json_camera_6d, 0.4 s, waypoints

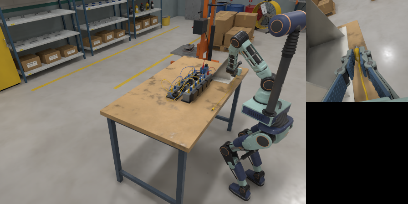R 795 -277 2040, 54 -5 84, 80 33 -49, 13. Base. Camera 944, -2 -85 -53
{"arm": {"position": [0.795, -0.277, 2.040], "rotation": [0.257, -0.941, -0.221, 0.803, 0.335, -0.492], "gripper": 0.013}, "base": [0.000, 0.000, 0.000]}

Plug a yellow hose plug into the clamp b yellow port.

{"arm": {"position": [0.707, -0.291, 1.925], "rotation": [0.452, -0.825, -0.339, 0.631, 0.565, -0.532], "gripper": 0.000}, "base": [0.000, 0.000, 0.000]}
